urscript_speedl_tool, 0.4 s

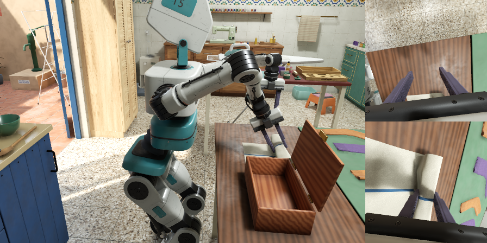R 426 571 1076, 49 87 -6, 87 -49 -9, 42. L 432 502 1340, -1 100 0, 99 1 -11, 77. Base. Camera 620, 1 39 92, 100 -1 0

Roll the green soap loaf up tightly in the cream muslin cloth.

speedl(in_tool([0.004, -0.004, 0.007, -0.69, 0.03, 0.01]), a=5) # right
rq_move(191) # right
speedl(in_tool([0.000, 0.000, 0.000, 0.00, 0.00, 0.00]), a=5) # left
rq_move(101) # left
set_base([0.000, 0.000, 0.000])
